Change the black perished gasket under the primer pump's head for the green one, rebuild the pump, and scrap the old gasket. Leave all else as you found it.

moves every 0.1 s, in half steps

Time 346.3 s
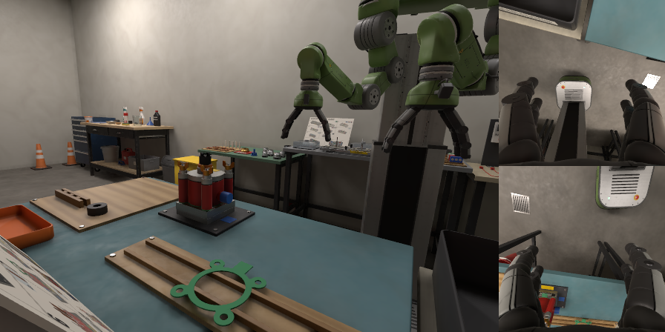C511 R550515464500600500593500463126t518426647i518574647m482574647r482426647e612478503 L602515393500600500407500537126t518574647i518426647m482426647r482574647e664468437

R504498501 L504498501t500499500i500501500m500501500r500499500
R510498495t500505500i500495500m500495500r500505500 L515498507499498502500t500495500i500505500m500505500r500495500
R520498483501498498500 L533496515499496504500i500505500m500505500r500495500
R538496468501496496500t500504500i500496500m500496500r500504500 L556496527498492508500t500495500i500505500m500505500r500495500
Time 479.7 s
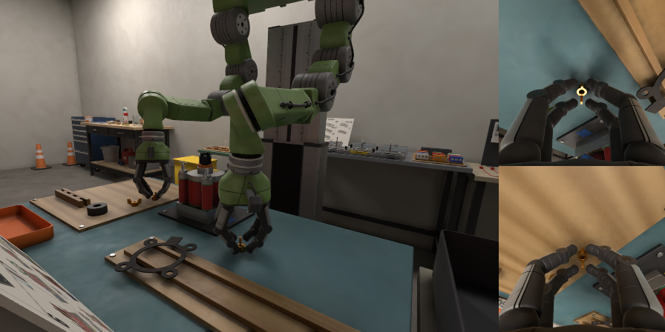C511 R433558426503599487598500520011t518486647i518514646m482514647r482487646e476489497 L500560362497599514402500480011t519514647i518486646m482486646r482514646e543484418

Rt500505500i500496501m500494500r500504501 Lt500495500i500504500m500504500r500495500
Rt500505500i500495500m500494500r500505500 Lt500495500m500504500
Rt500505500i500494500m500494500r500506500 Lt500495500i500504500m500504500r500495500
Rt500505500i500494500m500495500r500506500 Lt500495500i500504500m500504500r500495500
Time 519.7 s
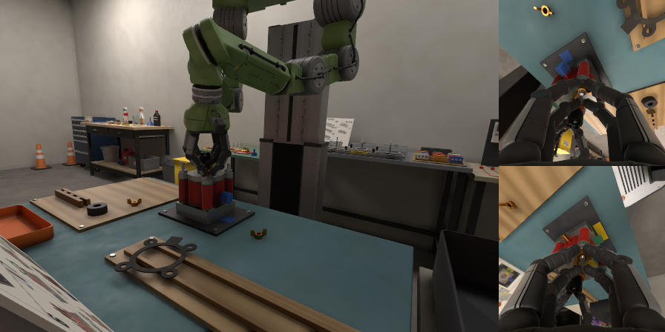C511 R472529419505596474593505537003t518490647i518509647m482510646r482492646e482486509 L478529390495596526407505463003t518510647i518491647m482492646r482510647e538473426

R501502503504550487500 L502500501496550513500
R499502502502544488500i500501500r500495503 L502500501496544511500m500496502
R501502503501540490500 L503502499496540511500t500501500m500495502
R501502503503538490500i500501500r500493503 L503502499499538510500m500494502
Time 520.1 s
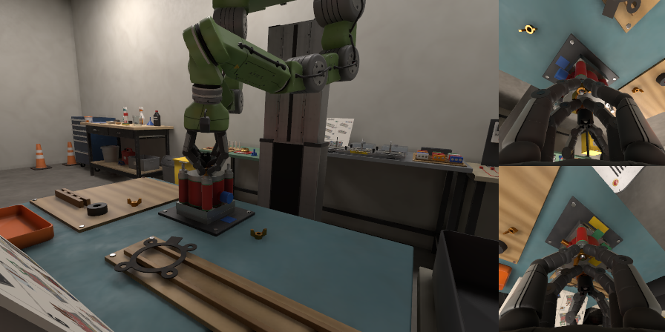C511 R472529419504596474600497507003t518490647i518510647m482510646r482493646e482487509 L478529390495597526400496494002t519509646i518491647m482493646r482510647e538472426

R502502501504536489500r500492503 L503502499499536510500t500501500
R502502501504536489500 L503502499497536510500m500493503
R502502501504536489500r500490504 L503502499496538511500t499502500m500492503
R504502501504538489500 L501502498496538511500m500491503
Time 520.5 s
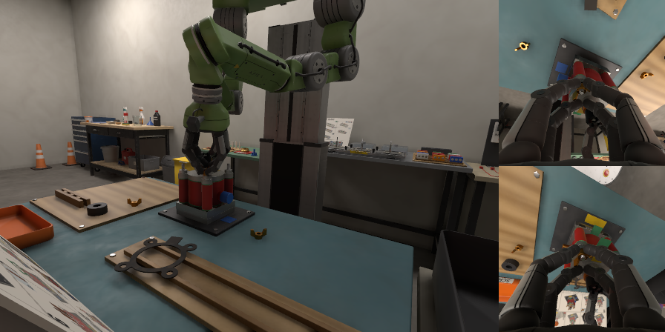C511 R472529419504596474598491481004t518490647i518510647m482510646r482494645e482488508 L478529390495597526403490520002t520509646i518491647m482494645r482510647e538471426

R504502501504538489500i500500499r500488505e501496498 L501502498498536512500t498503501m500490504
R502502501504536487500 L501502498496536511500m500489504
R502500501502534486500r500487505 L501502498497536510500m500488505
R502500501501524490500i500501499r500486505 L501502498498524508500t497503501m500487505
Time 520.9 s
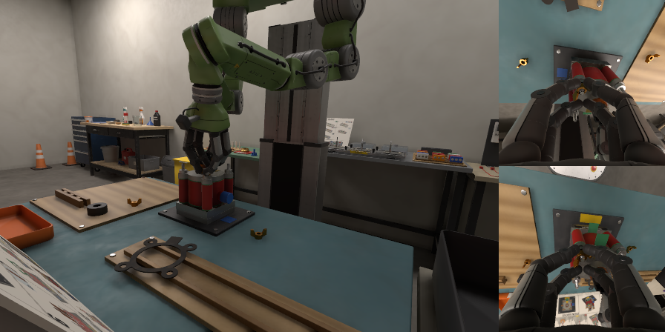C511 R472530419504597474589485458003t518490647i518509646m482510646r482490647e482487508 L478529390496597526411485543002t520509646i518491647m482495645r482510647e538469426

Rr500486504 Lm500485505
Lm500484505
Rr500499500 Lt496503500m500483506
Ri500502501r500508498 Lm500482506
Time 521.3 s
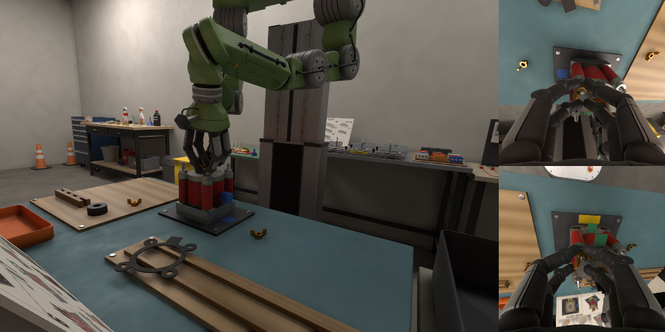C511 R472529419505597475588483456003t518490647i518509646m482510646r482480650e482488508 L478529390496597525411485544003t519509646i518491647m482495645r482510647e538469426

Ri500502501r500510497 Lm500481506
Ri500503501
R501498498500506500500r500507497 Lm500480507
R503498499501520496500r500508497 Lt496503501m500479507
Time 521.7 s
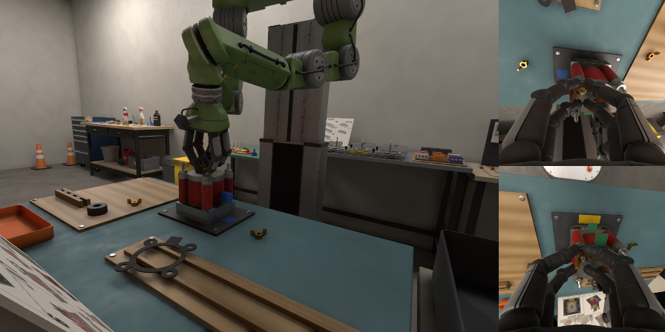C511 R472530419505597475586483453004t518490647i518510646m482510646r482485648e482488508 L478529390496597525411485544003t518509646i518491647m482488648r482510647e538469426

R503498497501530492500i500502501r500508497 Lm500479507
R501498496501534492500r500509497 Lt497503501m500493501
R501496496501534492500 Lm500510497
R502496494501536492500i500505503r500510497 Lm500515495
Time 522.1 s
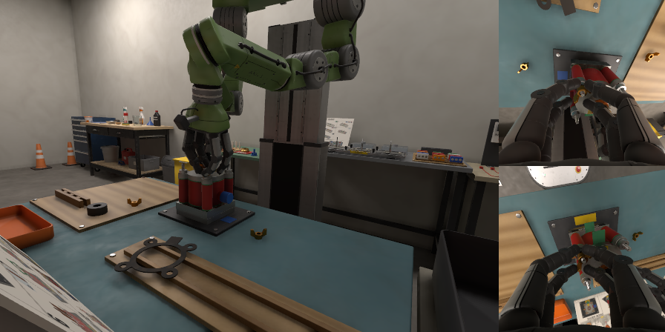C511 R472530420506597475572479434001t518490647i518507645m482510646r482486648e482488508 L478529390495597525412484545004t516511647i518491647m482480650r482510647e538470426

R500496494500530494500r500511496 Lm500513496
R500494494499516497500r500511496 Lm500508497
Ri500508504r500511496 Lt499501500m500508497
Ri500509504r500511496 Lm500509497
Ri500510504r500512495 Lm500510496
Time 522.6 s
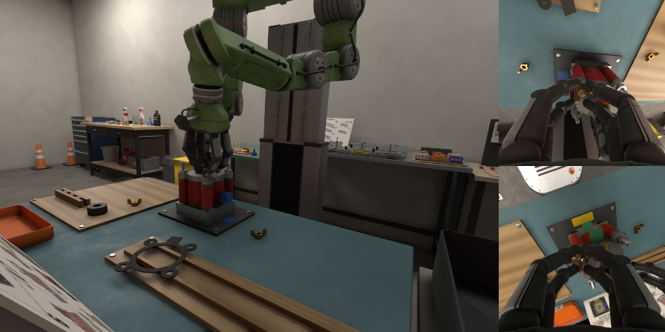C511 R473530420505597476564478426000t518490647i518507646m482510646r482487648e482489508 L478530390495597525412484545005t516511646i518491647m482485648r482510647e538470426

R499496491i500511503 Lt500500501m500511496
Rr500513495 Lm500511496
R499494491497490503500i500512503 L501498504503490497500t501500500m500512495
R498490493497470510500r500514494 L499494502503466490500t501499500m500512496
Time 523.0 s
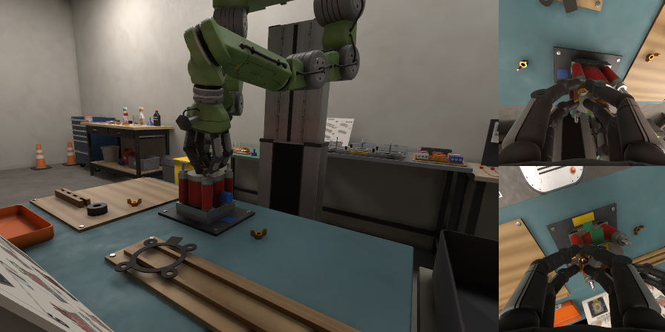C511 R472530420506597475568478430002t518490647i518509646m482510646r482488648e482489508 L479529390495597526410485540005t518512647i518491647m482490646r482510647e538470426

R500484494496454513500i500511503 L499488497502450488500m500510496
R501474496496450513500i500510503 L500478494502450488500
R503464499496452513500t500496500i500512501m500504501r500510494 L505472491504454489500t501503499i500495500m500493501r500504499
R505462504496458511500r500509494 L505466491504458489500m500490502
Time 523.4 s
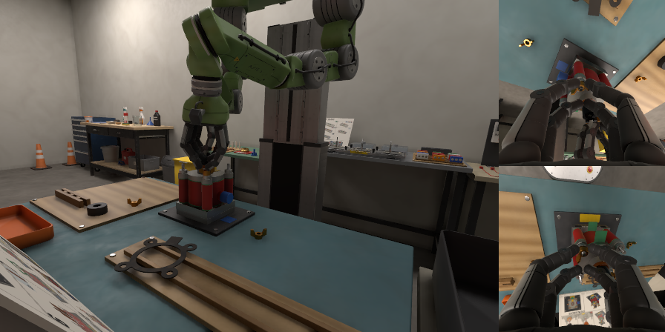C511 R471525420505597475589484458015t518488647i518520649m482511646r482495643e482487508 L478525389495597526400493505008t518512647i518489647m482493644r482512647e538469426

R498470506497460510500i500505500r500502498 L511472491501460490500i500496500r500503500
R482484503498458508500i500495499m500502500r500492504 L521484492500458494500t500501500
R463496496498448506500i500492498r500490505 L537496491499448496500m500498501
R446500491500430506500i500493498r500492503 L549500485497430495500
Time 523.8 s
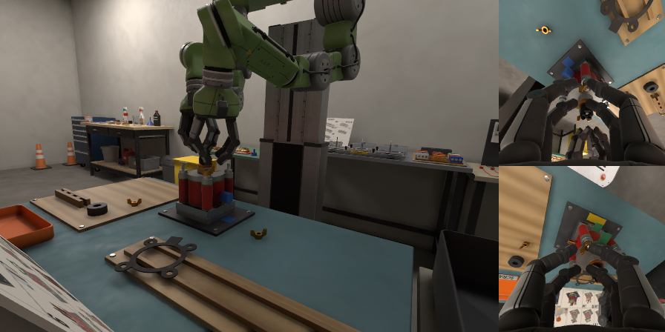C511 R466522419509597476599489492015t518486647i518517647m482514647r482489646e482485506 L484522386490597523405498470012t519514646i518486647m482487646r482514647e541470427

R434500489499416508500i500496499 L559504480498416493500
R430498488499410508500e474468445 L564512479498410493500
R428502487499408510500r500499500e468464443 L566526479499410491500
R428510487497406510500 L561542480499408491500
